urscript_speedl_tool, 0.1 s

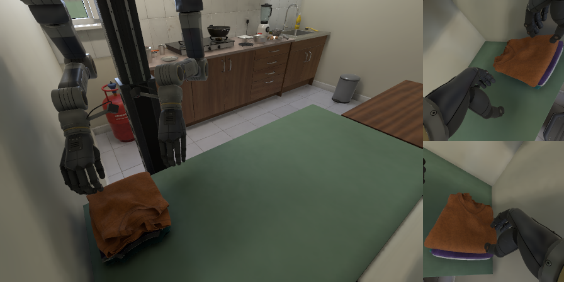R -322 414 359, 10 99 -11, 28 -13 -95, 42, tips 15 18 124, 21 74 125, 4 75 125, -13 76 121, -27 78 109. L -135 397 452, 0 100 0, -7 0 100, 64, tips 15 -7 124, 21 -86 125, 4 -86 125, -13 -86 122, -27 -89 109. Base. Camera 1354, -1 61 79, 100 2 0

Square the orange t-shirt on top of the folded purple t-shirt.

speedl(in_tool([-0.028, -0.055, 0.015, -0.25, -0.21, -0.45]), a=5) # right
rq_move(151) # right
set_thumb([-0.001, -0.023, 0.005]) # right
set_index([0.000, 0.016, 0.004]) # right
set_middle([0.000, 0.000, 0.000]) # right
set_ring([0.000, 0.000, 0.000]) # right
set_little([0.000, 0.000, 0.000]) # right
speedl(in_tool([0.000, 0.000, 0.000, 0.00, 0.00, 0.00]), a=5) # left
rq_move(85) # left
set_thumb([0.000, 0.000, 0.000]) # left
set_index([0.000, 0.000, 0.000]) # left
set_middle([0.000, 0.000, 0.000]) # left
set_ring([0.000, 0.000, 0.000]) # left
set_little([0.000, 0.000, 0.000]) # left
set_base([0.000, 0.000, 0.00])
